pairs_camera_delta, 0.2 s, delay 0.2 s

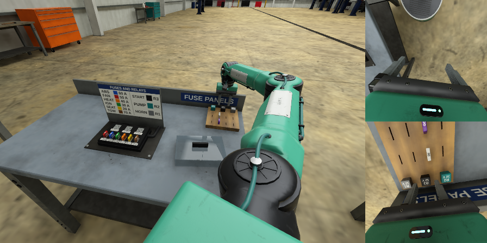R 247 -109 971, 0 79 61, -98 -13 16, 45. L -440 156 132, 0 80 61, -53 51 -68, 110. Base. Head -58 37. Camera 577, 0 -79 -61

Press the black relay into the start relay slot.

R: position x=+1 y=+25 z=+17 | L: position x=+0 y=+0 z=+0 | base forward=+0 left=+0 turn_left=+0.0
